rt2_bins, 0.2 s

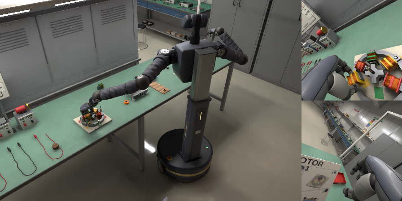R 498 -449 1103, 40 -21 -89, 88 -17 44, 22, tips 15 21 124, 15 73 126, 6 43 74, -10 41 66, -21 39 59. L 3 828 876, 0 1 -100, -58 -81 -1, 13, tips 16 -28 124, 15 -67 125, 7 -45 63, -10 -43 56, -22 -42 51. Base. Camera -1414 881 1997, 76 -28 -59, -34 -94 1

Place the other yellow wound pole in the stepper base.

0 128 128 128 128 128 128 196 128 128 128 128 128 128 128 128 128 128 128 128 128 128 128 128 128 122 128 128 128 255 128 128 128 128 128 128 128 128 128 128 128 128 128 128 128 128 128 128
